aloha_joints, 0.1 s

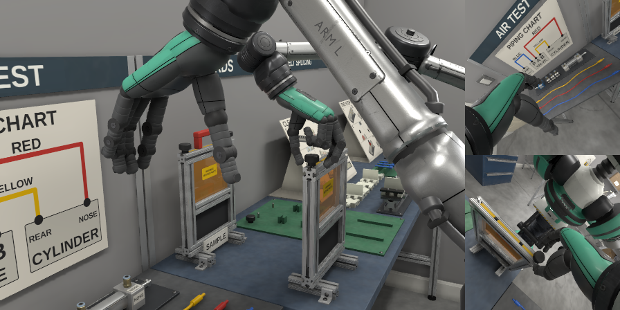R joints 119 -3 -106 59 146 -115 -131, 398 46 278, 0 0 -100, -97 -26 0, 36, tips 15 21 125, 24 72 126, 6 72 126, -10 40 66, -22 39 59. L joints 8 78 42 109 84 -101 12, 381 460 359, 0 0 -100, -100 0 0, 96, tips 15 12 123, 21 -106 124, 4 -106 125, -13 -107 122, -28 -104 102. Torso joints 295. Base. Camera 105 806 465, 51 -83 -21, -85 -52 -2
[0.148, 1.367, 0.733, 1.910, 1.459, -1.770, 0.203, 1.00, 0.015, 0.012, 0.123, 0.021, -0.106, 0.124, 0.004, -0.106, 0.125, -0.013, -0.107, 0.122, -0.028, -0.104, 0.102, 2.072, -0.050, -1.844, 1.028, 2.556, -2.011, -2.286, 0.37, 0.015, 0.021, 0.125, 0.024, 0.072, 0.126, 0.006, 0.072, 0.126, -0.010, 0.040, 0.066, -0.022, 0.039, 0.059, 0.295, 0.000, 0.000, 0.000]

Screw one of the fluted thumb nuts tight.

[0.148, 1.367, 0.733, 1.910, 1.459, -1.770, 0.203, 1.00, 0.015, 0.012, 0.123, 0.021, -0.106, 0.124, 0.004, -0.106, 0.125, -0.013, -0.107, 0.122, -0.028, -0.104, 0.102, 2.072, -0.050, -1.844, 1.028, 2.556, -2.011, -2.285, 0.29, 0.015, 0.026, 0.125, 0.024, 0.065, 0.126, 0.006, 0.066, 0.126, -0.010, 0.040, 0.066, -0.021, 0.040, 0.058, 0.295, 0.000, 0.000, 0.000]
